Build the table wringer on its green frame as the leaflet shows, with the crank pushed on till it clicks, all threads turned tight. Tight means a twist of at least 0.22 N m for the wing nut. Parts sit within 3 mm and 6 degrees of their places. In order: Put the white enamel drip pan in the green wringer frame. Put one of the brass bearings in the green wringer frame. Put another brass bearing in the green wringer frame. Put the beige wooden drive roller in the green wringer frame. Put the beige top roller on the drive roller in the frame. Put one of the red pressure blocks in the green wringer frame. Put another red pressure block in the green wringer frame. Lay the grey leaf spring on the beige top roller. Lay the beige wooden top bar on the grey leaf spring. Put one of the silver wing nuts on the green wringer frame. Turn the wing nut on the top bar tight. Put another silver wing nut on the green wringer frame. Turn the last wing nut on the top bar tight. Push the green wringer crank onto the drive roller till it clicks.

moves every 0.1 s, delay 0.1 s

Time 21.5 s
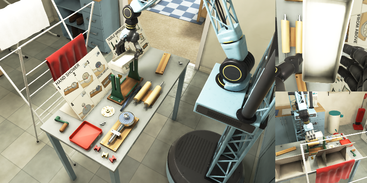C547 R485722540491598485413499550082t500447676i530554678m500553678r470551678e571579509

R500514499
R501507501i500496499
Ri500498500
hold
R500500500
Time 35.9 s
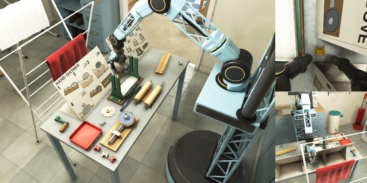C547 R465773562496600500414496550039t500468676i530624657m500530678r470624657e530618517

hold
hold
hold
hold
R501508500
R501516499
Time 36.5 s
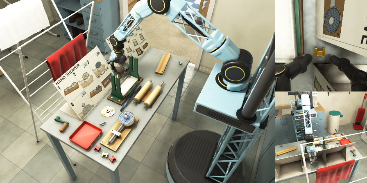C547 R465775562495600500414496550039t500468676i530624657m500530678r470624657e530619517

R500518499
R500514500501500500500e493509498
R501511500e494507497
R500510500
R501507501
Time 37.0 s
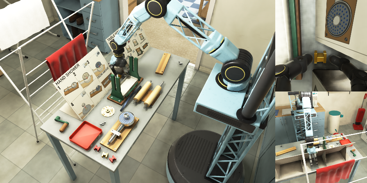C547 R465782561496600501414496550039t500468676i530624657m500530678r470624657e527623517

R501504500
hold
R500502500t500501500m500498500
Rt500504500m500495500
hold
Rm500495500
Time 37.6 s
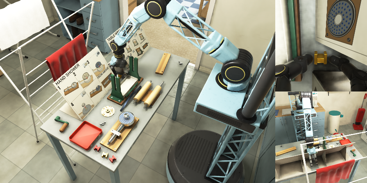C547 R465783561496600501414496550035t500469676i530624657m500527678r470624657e527625517

Rt500504500m500495500
Rt500504500m500495500
Rt500504500m500495500
Rt500504500m500499500
Rt500502500i500499500m500496499
Rt500505498i500496503m500491496r500495504
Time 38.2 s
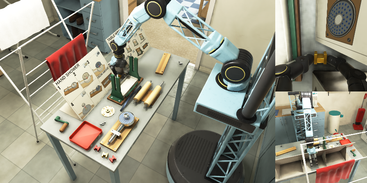C547 R465783561496600501414496550027t500472676i530624658m500522678r470624657e527625517

Rt500509497i500493506m500485494r500493506
Ri500492506r500493506
Ri500492506m500487496r500492506
Ri500492506r500492506
Ri500492505r500492506
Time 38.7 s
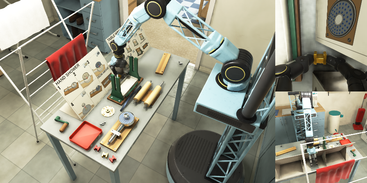C547 R465783561496600501414496550024t500472675i530614665m500520677r470615665e527625517

Ri500492505r500492505
Ri500492505r500492505
R499500501i500492505r500492504
R499489501i500492505r500492504
R500474500t500510497i500492504r500493504
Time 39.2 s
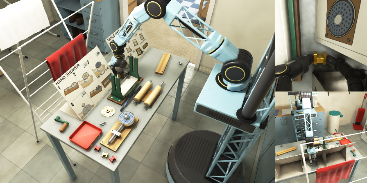C547 R465782562496600501414496550024t500472675i530601673m500520678r470602673e527624517

R501458500r500493503
R500450500
R500447501i500498501
R500446501
R500446500
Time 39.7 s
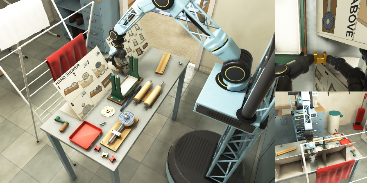C547 R465759562495600501414495550024t500473675i530596676m500520678r470595676e534610513

R501446499
R505447498499499499500
R511449496500497499500
R520452493500495499500
R525457490500493499500
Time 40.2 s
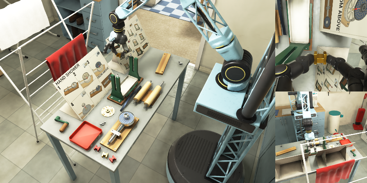C547 R469730560495600501412495548024t500473675i530595676m500520678r470595676e546594506

R522471492500488499500
R516486496500483499500
R510496498499482499500
R508499499499482499500
R507500498500482499500
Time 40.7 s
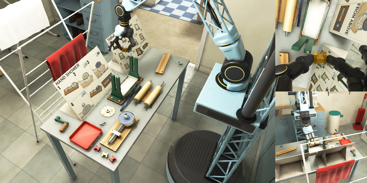C547 R479719557496600500402496519024t500473675i530595676m500520678r470595676e560584505

R508501498500482499500e504498502
R508501498500482499500
R508500499500482499500
R508500499499482500500
R507501498499482500500
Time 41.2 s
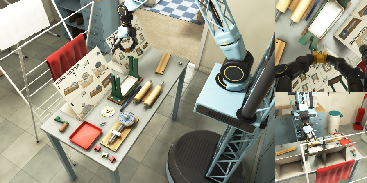C547 R483720556497600499401497484024t500473675i530595676m500520678r470595676e563582507

R508500498500482500500
R507500498500482500500
R508500499500482500500
R508500499499482499500
R508500498499482499500
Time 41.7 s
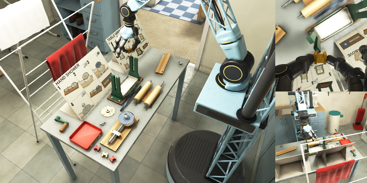C547 R487720555498600498413497452024t500473675i530595676m500520678r470595676e567581510

R507501498500482500500
R507501498500482500500
R507500498499482500500
R507501498499482500500
R507503499500483500500
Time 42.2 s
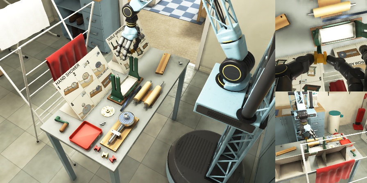C547 R490721554499600497432497427024t500473675i530595676m500520678r470595676e570580512

R505508499500487501500
R502513499500490501500
R500515500
R500513500500498500500
R500508500
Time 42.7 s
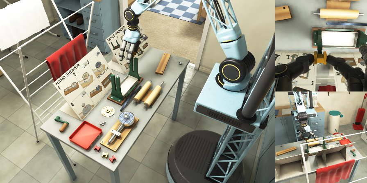C547 R492727554499600497447496415024t500473675i530595676m500520678r470595676e570582516

R501503500
R500501500
R500500500
hold
hold
R500502500
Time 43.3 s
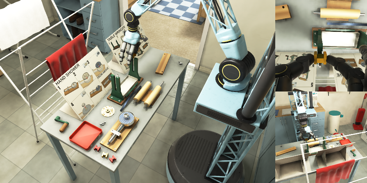C547 R492728554499600497447496415024t500473675i530595676m500520678r470595676e570582516

R500504500
R500504500
R501502500
R501501501
R500501501
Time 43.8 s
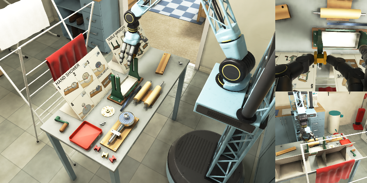C547 R492730554499600497447496415024t500473675i530595676m500520678r470595676e569583517

hold
R499501499
R500501499
R500501500
hold
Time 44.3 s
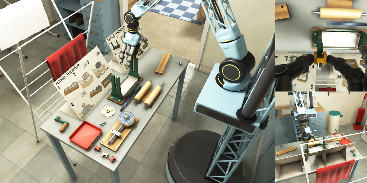C547 R492731554499600497447496415024t500473675i530595676m500520678r470595676e568583517

R501500500
hold
hold
R499508501499500498500
R499517501497500495500
R498519501495500491500
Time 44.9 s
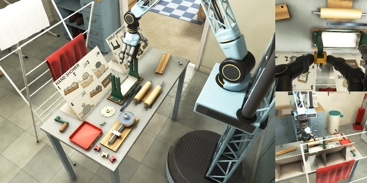C547 R492732554500600496447497415024t500473675i530595676m500520678r470595676e567584518

R498516501493500489500
R498515501492500486500
R498517501491500485500
R498518501491500484500
R498517501491500484500
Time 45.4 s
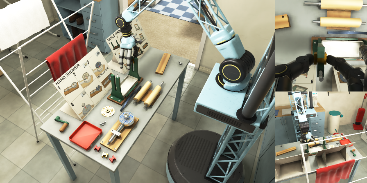C547 R491741554521596483447497415024t500473675i530595676m500520678r470595676e554599527

R498518501491500484500
R498519501491500484500
R498521501492500485500
R498524500493500486500
R500526500495500490500
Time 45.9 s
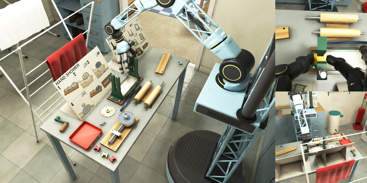C547 R491751555547582468446498416024t500473675i530595676m500520678r470595676e539623535

R501525501497500495500
R501518502
R501511502
R502506502500500500500
hold
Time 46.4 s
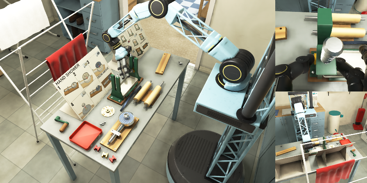C547 R491762555555575464446499416024t500473675i530595676m500521678r470595676e533637539

hold
R501501501
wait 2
Rt500506498m500489496
Rt500502499m500496499
Rt500499500m500500501
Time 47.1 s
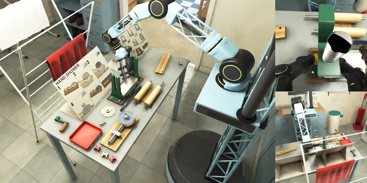C547 R491762555555575463446499416025t500474675i530595676m500522678r470595676e533638539

Rm500501500
Rt500499500
Rt500498500m500500499
Rt500496500m500501499
Rt500494500i500510495m500507499r500510495
Ri500517491m500508499r500517491
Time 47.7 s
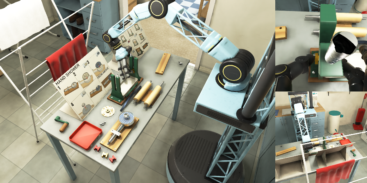C547 R491762555555575463446499416030t500472675i530595676m500525678r470595676e533638539

Rt500497501i500523486m500506500r500517490
Ri500516489m500502501r500516489
Ri500510492r500513491
Ri500507494m500499500r500511492
Ri500506495
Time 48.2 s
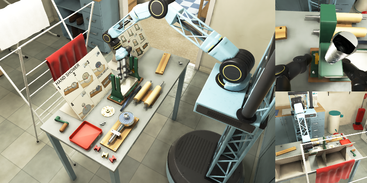C547 R491762555555575464446499416042t500467676i530619662m500532678r470620661e533638539

Rr500502498
R500497500r500502498
R500485499501500501500
R500471498502500504500
R500461497505500509500e525454497
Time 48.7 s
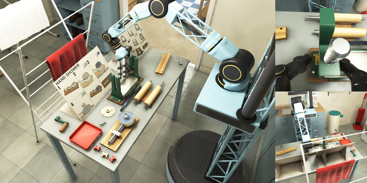C547 R491758555554576464446499416041t500467676i530624657m500531678r470622659e535632538

R501458498507500512500e539447504
R502458499508500514500r500503497e548447507
R502460499509500516500e552448504
R502461498509500517500e549449494
R503461498509500517500t500501500r500502498
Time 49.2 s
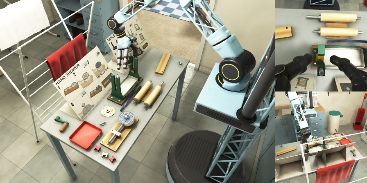C547 R491737555533592477447498415041t500467676i530624657m500531678r470622659e559603538

R502458498507497515500m500499500
R501452498505494512500t500504499i500499501m500494499r500501499
R498461486502490508500t500502500i500500499m500498500r500503497
R493478468500486504500t500503499m500497499r500503497
R488495454499484502500t500501500m500501501r500505496
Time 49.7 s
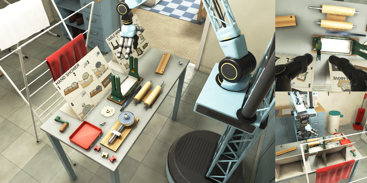C547 R491717552513598489455496411035t500469676i530624658m500528677r470621661e574586528

R486503448498485502500i500503497
R487507446498485502500i500503497
R487507446499485501500t500499500i500503497r500501499
R487507445499485501500
R487508446498486502500i500503497
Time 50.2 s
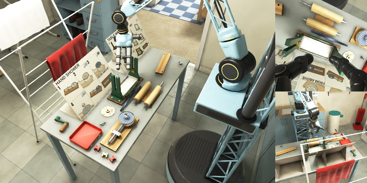C547 R484717525513599491483493402036t500470676i530619662m500529678r470625657e570584520

R487508447498486502500i500506494
R488508447498485502500
R487508445498485502500
R487507446499485502500
R487507446499485502500
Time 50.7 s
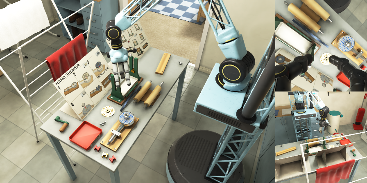C547 R477722492512599492514490401036t500469676i530619662m500529678r470625657e560586511

R487507446498485502500
R487508446498485501500
R487508446499486501500
R487508446499486502500
R488507446499485502500
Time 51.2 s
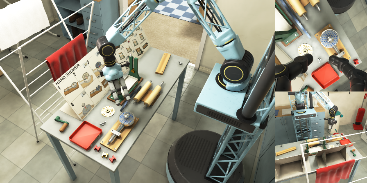C547 R470726466512599494539489408036t500469676i530619662m500529678r470625657e550591505

R488507447499485502500
R487508446498485502500
R487508446498485501500
R488508446499485501500
R488512447499484502500
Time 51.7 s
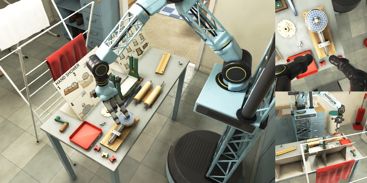C547 R462731433512599495565489425036t500469676i530619662m500529678r470625657e533602491

R488517448499484502500
R488524453498483502500
R490531457498481502500
R492539465499481502500
R494545472499482502500
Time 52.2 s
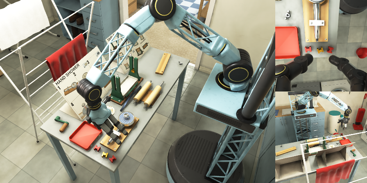C547 R457741409511599497585489448036t500469676i530619662m500529678r470625657e522614480

R496550480498482502500
R497552488498483501500
R499545495499487501500
R500534499499491502500
R501519501499494502500e494513502
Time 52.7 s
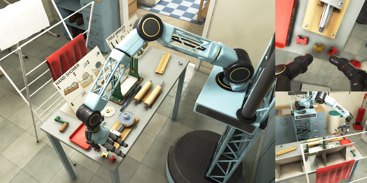C547 R454767399511599499597489477036t500469676i530619662m500529678r470625657e511634472

R501509501
hold
R500500501500500500500
R500499501
hold
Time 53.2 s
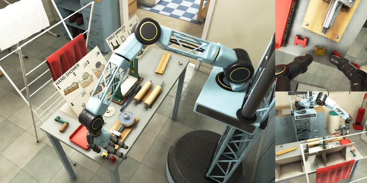C547 R454773399510600498598490483036t500469676i530619662m500529678r470625657e509638473

hold
R500505500
R500512501
R500514501
R500511501
